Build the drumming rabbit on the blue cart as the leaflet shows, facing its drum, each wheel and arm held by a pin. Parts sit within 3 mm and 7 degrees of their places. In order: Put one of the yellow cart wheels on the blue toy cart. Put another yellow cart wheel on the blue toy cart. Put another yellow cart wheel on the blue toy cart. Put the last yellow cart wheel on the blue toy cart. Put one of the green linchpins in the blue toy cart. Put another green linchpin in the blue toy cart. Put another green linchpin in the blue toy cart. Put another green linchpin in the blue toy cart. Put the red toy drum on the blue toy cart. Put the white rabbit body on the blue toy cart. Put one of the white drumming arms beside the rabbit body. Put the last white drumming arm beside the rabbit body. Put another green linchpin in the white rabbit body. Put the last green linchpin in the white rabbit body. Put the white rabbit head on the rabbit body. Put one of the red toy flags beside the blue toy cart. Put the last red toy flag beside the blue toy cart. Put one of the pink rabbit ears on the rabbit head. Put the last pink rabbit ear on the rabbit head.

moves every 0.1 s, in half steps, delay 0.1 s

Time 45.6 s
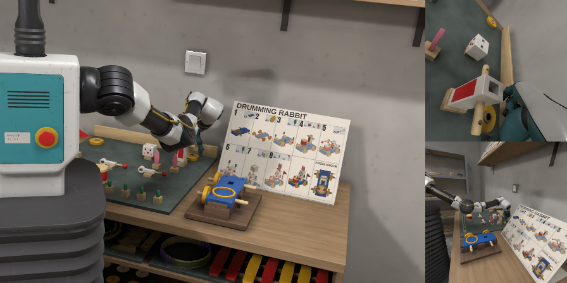C519 R496661697516596521421500562043t515507624i515587626m507543574r490540566l479539559e484613598

hold
hold
R497506497
R497518497
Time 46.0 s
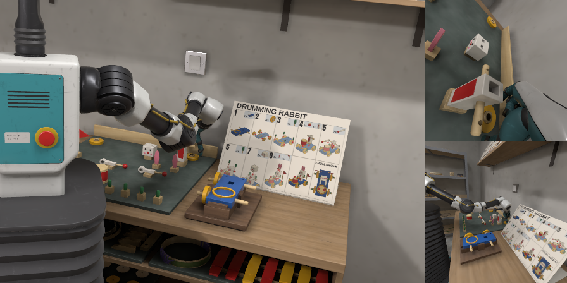C519 R496661697516596521421500562043t515507624i515587626m507543574r490540566l479539559e484613598

R497524497
R498520499500500500500
hold
R499500497
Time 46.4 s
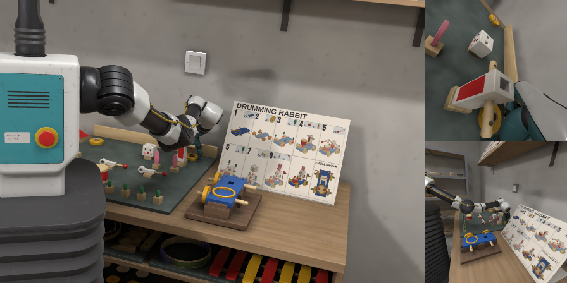C519 R496666697516597520421500562043t515507624i515587626m507543574r490540566l479539559e482612600

hold
hold
hold
hold
